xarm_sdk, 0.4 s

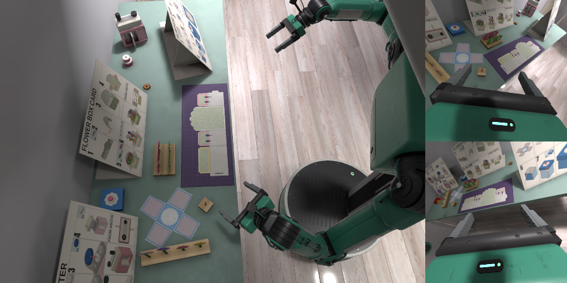R 530 -354 1055, 70 49 -52, 39 -87 -29, 110. L 550 328 1041, 71 -45 -54, -49 -87 7, 110. Base. Camera 535 608 1989, 13 -44 -89, -97 -23 -2
right.set_servo_cartesian([529.6, -354.0, 1054.8, -150.6, -53.6, -0.3])
right.set_gripper_position(850)
left.set_servo_cartesian([550.3, 327.6, 1041.2, 172.5, -56.7, -23.4])
left.set_gripper_position(850)
base.move(0.0, 0.0, 0.0)

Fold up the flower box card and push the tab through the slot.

right.set_servo_cartesian([549.6, -332.4, 1043.4, -146.7, -50.2, -8.3])
right.set_gripper_position(695)
left.set_servo_cartesian([556.8, 306.6, 1032.7, 183.0, -54.5, -31.5])
left.set_gripper_position(765)
base.move(0.1, 0.2, 0.0)
